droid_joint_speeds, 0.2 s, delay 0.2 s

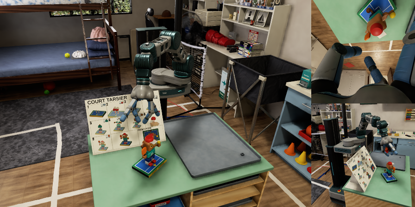R joints -37 86 39 66 -15 53 -70, 613 -287 277, 35 -17 -92, 78 59 19, 15, tips 0 -17 157, 124 0 138, 0 17 157, -124 0 138. Torso joints 583. Base. Camera 1481 -499 839, -84 27 -47, 31 95 0

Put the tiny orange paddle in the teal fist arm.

done
